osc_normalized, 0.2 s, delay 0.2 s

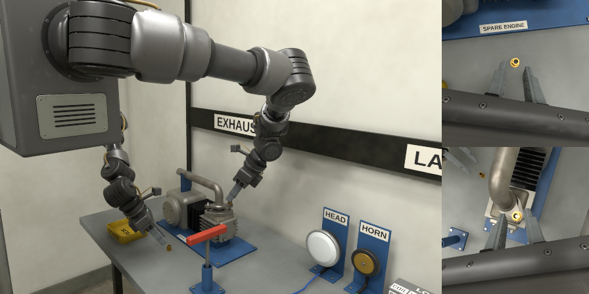R 553 -94 180, -19 49 -85, 93 37 0, 28. L 371 45 46, 51 -26 -82, -46 -89 0, 26. Camera -176 -733 561, 71 67 -22, 69 -72 1

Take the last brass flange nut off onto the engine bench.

[-0.001, 0.001, -0.008, 0.000, 0.000, 0.000, 0.50, 0.000, 0.000, 0.000, 0.000, 0.000, 0.000, 0.52]
